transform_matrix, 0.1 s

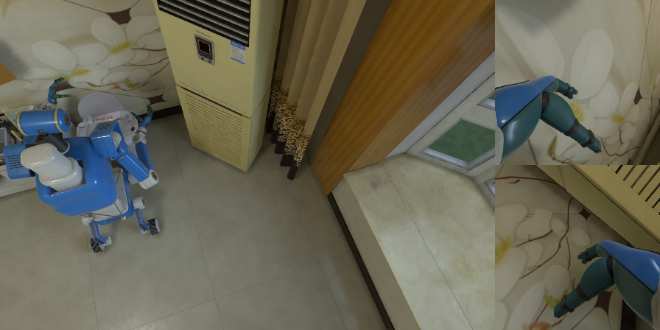R 421 -380 578, 97 22 12, 23 -97 -4, 96, tips 15 -12 123, 21 106 124, 4 106 125. L 611 19 740, 7 -98 16, -92 -13 -37, 96, tips 15 12 123, 21 -106 124, 4 -106 125. Base. Camera -937 -635 2406, 37 -16 -91, -32 -95 3
right matrix: -0.110 0.228 0.968 0.421 -0.066 -0.973 0.222 -0.380 0.992 -0.039 0.122 0.578; gripper: 0.096; thumb: 0.015 -0.012 0.123; index: 0.021 0.106 0.124; middle: 0.004 0.106 0.125
left matrix: -0.381 -0.922 0.072 0.611 0.125 -0.129 -0.984 0.019 0.916 -0.366 0.165 0.740; gripper: 0.096; thumb: 0.015 0.012 0.123; index: 0.021 -0.106 0.124; middle: 0.004 -0.106 0.125
base: 0.000 0.000 0.000

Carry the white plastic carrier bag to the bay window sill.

right matrix: -0.110 0.228 0.968 0.422 -0.066 -0.973 0.222 -0.380 0.992 -0.039 0.122 0.577; thumb: 0.015 -0.011 0.123; index: 0.021 0.105 0.124; middle: 0.004 0.105 0.125
left matrix: -0.381 -0.922 0.072 0.611 0.125 -0.129 -0.984 0.019 0.916 -0.366 0.165 0.739; thumb: 0.015 0.011 0.123; index: 0.021 -0.105 0.124; middle: 0.004 -0.105 0.125
